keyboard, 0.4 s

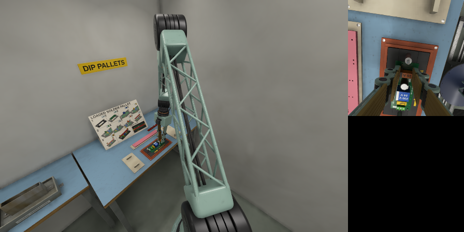R -110 753 758, -11 98 -13, 76 0 -65, 28. Base. Camera 804, 0 56 83, 100 0 0

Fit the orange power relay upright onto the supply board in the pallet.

> f5 x4
